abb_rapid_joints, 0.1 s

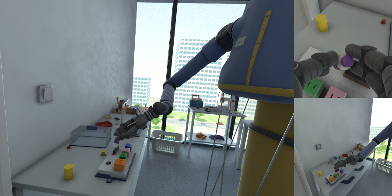R joints 33 46 -82 117 30 -59 142, 720 -128 144, 81 11 -57, 13 -99 -1, 14, tips 0 -19 177, 15 13 176, -15 22 179. Torso joints 937. Base. Camera 700 582 464, -16 -98 -15, -99 15 7
MoveAbsJ [33.4,46.0,-82.0,117.0,30.2,-59.0,141.6], vmax, fine, tool0;
g_MoveTo 13.7;
Set_thumb [0.0,-19.1,176.5];
Set_index [15.2,12.5,175.8];
Set_middle [-15.2,21.6,178.6];
Set_torso [937.4];
Set_base [0.0,0.0,0.0];

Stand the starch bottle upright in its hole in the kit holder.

MoveAbsJ [38.2,37.2,-86.7,112.3,40.8,-74.0,134.5], vmax, fine, tool0;
g_MoveTo 0.0;
Set_thumb [0.0,-13.3,174.2];
Set_index [15.2,13.6,175.8];
Set_middle [-15.2,13.6,175.6];
